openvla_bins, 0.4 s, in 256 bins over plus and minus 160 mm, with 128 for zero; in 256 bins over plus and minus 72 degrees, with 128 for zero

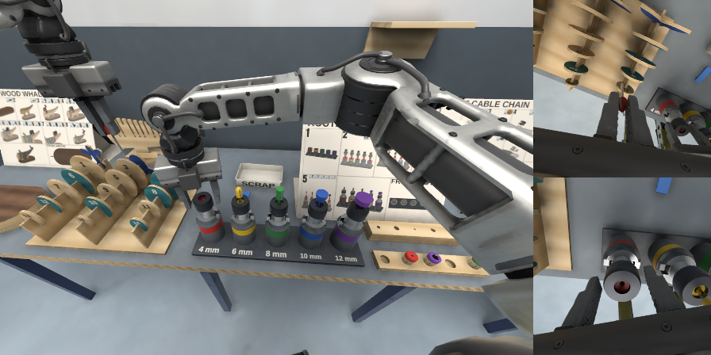R -147 52 410, 0 75 66, 97 -17 19, 54. L -344 -106 387, 0 75 66, 99 -9 10, 10. Base. Camera 463, 0 -75 -66

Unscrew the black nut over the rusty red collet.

128 128 128 128 192 185 126 128 128 128 128 128 128 0 128 128 128
